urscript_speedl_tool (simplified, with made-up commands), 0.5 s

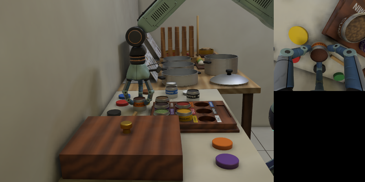R -8 327 1025, -1 100 0, -13 0 -99, 49, tips 0 -33 145, 28 16 145, -28 16 145. Base. Camera 367, -2 27 96, 100 6 0

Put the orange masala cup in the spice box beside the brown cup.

speedl(in_tool([0.000, 0.000, 0.001, 0.00, 0.00, 0.00]), a=5)
rq_move(198)
set_thumb([0.000, 0.053, -0.026])
set_index([-0.061, -0.035, -0.040])
set_middle([0.061, -0.036, -0.040])
set_base([0.000, 0.000, 0.000])
